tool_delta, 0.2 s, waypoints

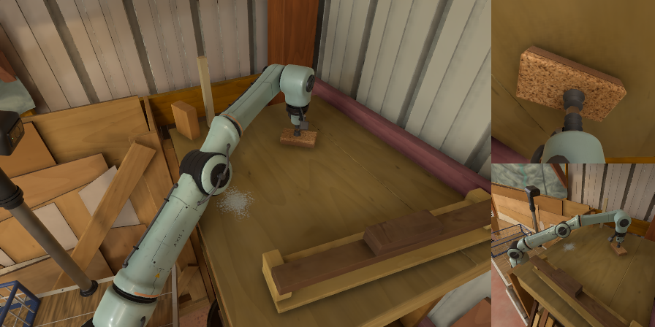R 148 504 763, 7 99 11, -95 10 -28, 0. Camera 533, -3 63 77, 100 5 0

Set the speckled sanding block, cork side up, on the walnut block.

R503503488500499500500
